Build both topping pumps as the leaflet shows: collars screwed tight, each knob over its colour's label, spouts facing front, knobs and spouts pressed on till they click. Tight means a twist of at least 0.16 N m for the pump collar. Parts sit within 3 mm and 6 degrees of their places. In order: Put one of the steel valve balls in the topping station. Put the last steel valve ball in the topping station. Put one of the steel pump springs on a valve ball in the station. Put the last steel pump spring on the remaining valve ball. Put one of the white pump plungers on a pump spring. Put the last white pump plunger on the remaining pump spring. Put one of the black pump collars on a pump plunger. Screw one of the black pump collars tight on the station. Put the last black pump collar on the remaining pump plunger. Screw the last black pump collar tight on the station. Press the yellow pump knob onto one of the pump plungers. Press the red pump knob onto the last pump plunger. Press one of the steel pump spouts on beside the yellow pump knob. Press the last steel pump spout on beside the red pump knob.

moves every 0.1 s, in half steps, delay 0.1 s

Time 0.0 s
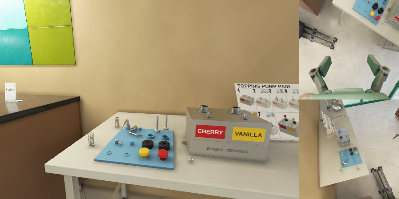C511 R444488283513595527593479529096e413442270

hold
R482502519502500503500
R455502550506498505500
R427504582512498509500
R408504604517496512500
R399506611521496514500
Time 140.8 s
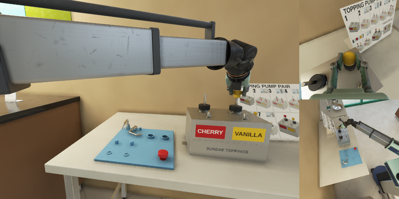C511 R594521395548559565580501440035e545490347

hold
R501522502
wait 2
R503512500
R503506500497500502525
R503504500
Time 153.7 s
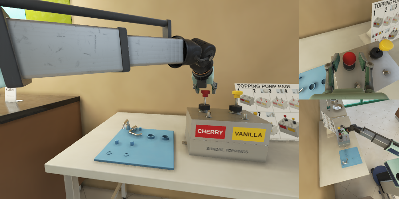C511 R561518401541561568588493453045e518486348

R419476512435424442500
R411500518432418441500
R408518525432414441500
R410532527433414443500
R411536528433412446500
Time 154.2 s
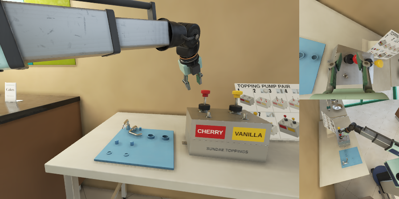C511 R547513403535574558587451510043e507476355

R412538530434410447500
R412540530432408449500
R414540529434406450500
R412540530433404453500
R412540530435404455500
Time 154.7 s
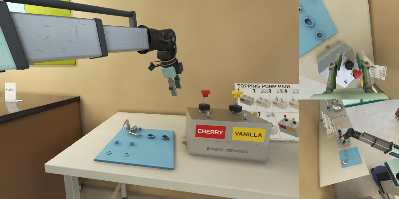C511 R529521408533584542539447575043e493477367

R412540530434404457500
R412538530433404459500
R412538527432404461500
R412538530431402463500
R414538529429402464500
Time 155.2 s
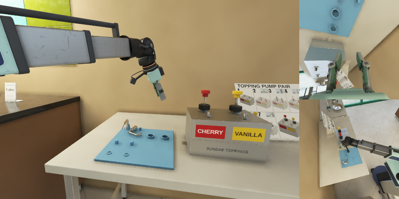C511 R512528414537589526470486594043e476481380

R412538530429404467500
R412538530427404468500
R412538530427406471500
R412538530424406470500
R412538530422406471500
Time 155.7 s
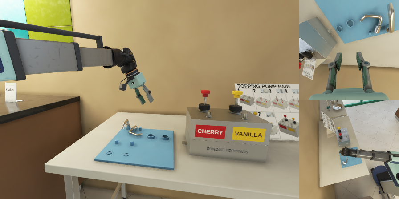C511 R495536420547588510422536551043e457488393

R410538531419408474500
R410540531418410475500
R410540531416412476500
R412542530414412478500
R415548530412416477500
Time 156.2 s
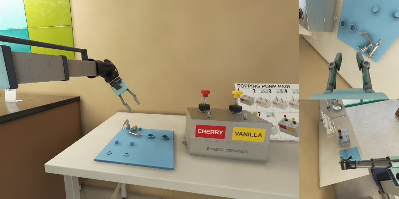C511 R478544426561579497423558472043e435499404

R419558530410418476500
R430570527408420475500
R442578522409424477500
R461584515419436480500
R476580508435452485500
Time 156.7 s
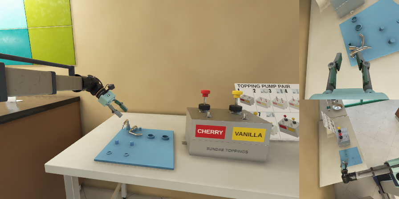C511 R463555431576564491465529411043e415516412

R488558504457470490500
hold
R498514501
R500504500
hold
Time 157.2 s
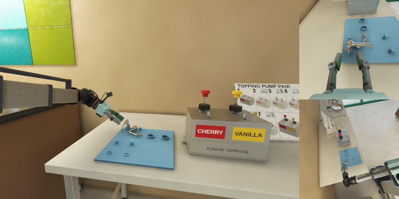C511 R460566432583556491487503401043e409530414

hold
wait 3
R516512498
R532524496500502500500
R546534495500504500500
R551536494
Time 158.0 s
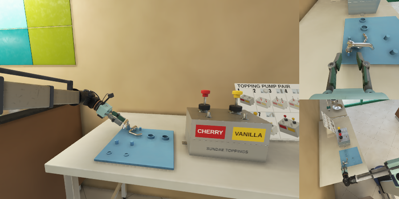C511 R463568432582556490486502401043e411531414

R544530494
R534522494
R520514497
hold
hold
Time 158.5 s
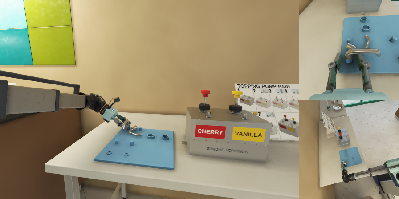C511 R470573431582556489485502401043e418536413

R502502499500500500460
R500500500500500500460
R500500500500500500460
hold
hold
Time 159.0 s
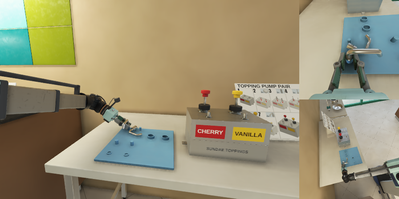C511 R470573431582556489485503401021e418536414

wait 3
R500468500
R503436498
R512404493
R529390485
R556392474
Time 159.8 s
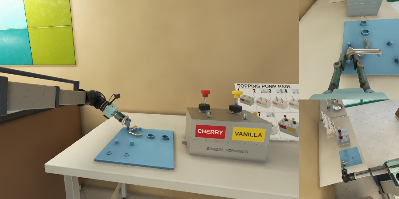C511 R470566431582556489485503401021e418530413

R582400462
R603414453
R614424448
R618432444
R620434443
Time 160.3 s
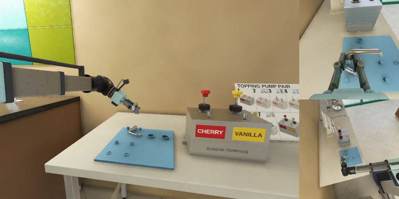C511 R486547424582556489485502401021e431513407

R622436441
R623436443
R623436440497500500500
R624436442
R622436441
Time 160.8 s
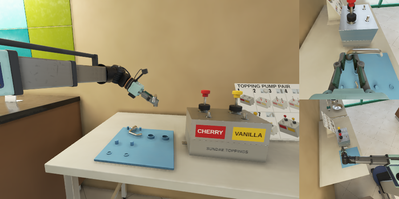C511 R509534413582556489485502401021e452502397

R623436443
R622436441
R622436441499498498500
R622436441
R623436443
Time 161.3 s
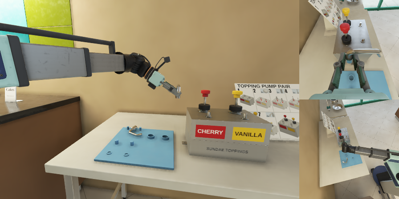C511 R533522402582556489485501401021e473492388

R623436443
R623436443
R622438441
R622436441
R623438440
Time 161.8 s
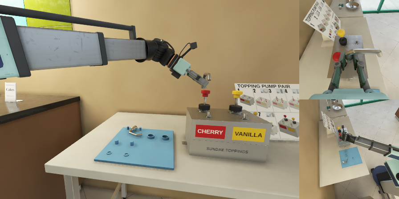C511 R557510391582556489486501401021e494481379

R624444442
R624466442
R618500444500498500500
R596550454
R566594467
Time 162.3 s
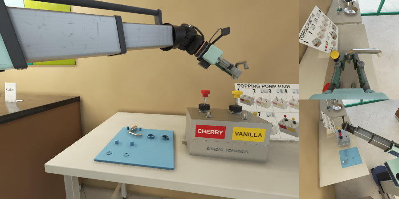C511 R581501379582556489486501401021e516473370

R535624483
R515634493497500500500
R505624496
R502602499
R499568498
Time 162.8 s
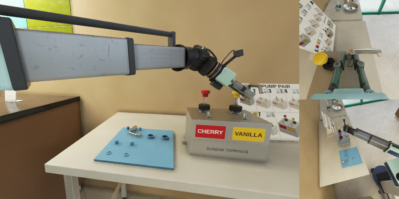C511 R590522375582556489487500401021e523492366

hold
hold
hold
hold
hold
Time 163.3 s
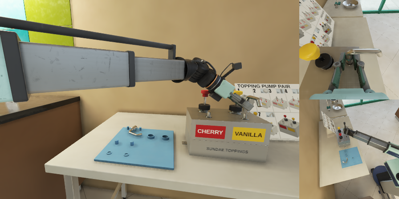C511 R590531375582556489487500401021e523500366

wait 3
R500502500
R500504500501502502500
R500508500500504503500
R500512500
R500514500
R500514500
R500514500
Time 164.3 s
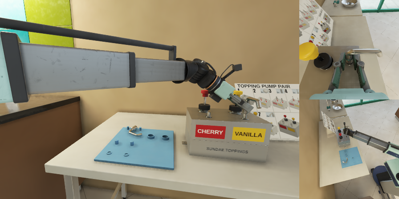C511 R590533375581557488485500401021e524500367

R500514500
R500516500
R500516500
R500512500
R500508500
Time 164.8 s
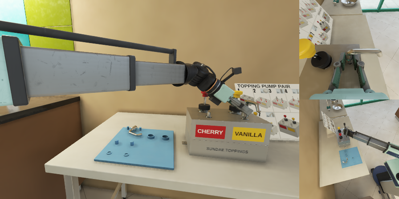C511 R590535375581557488485499401021e524503367

hold
hold
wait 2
R500506500
R500510500
R500512500
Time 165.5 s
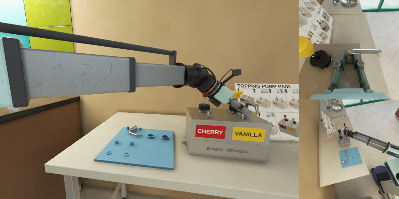C511 R590537375581557488485499401021e524504367

R500514500
hold
R500516500
hold
hold
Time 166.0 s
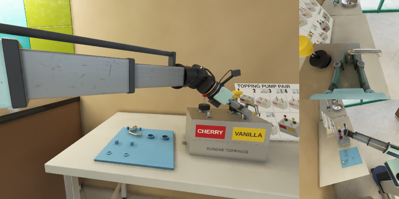C511 R590537375582556488485500401021e524505367

R500518500
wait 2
R500510500
R500504500500500503517
R500502500
hold
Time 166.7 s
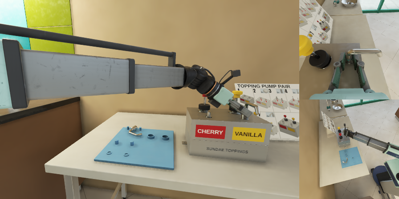C511 R590538375582556488485500401024e523505367

hold
hold
hold
R474468505500494500492
R444440513500486500500
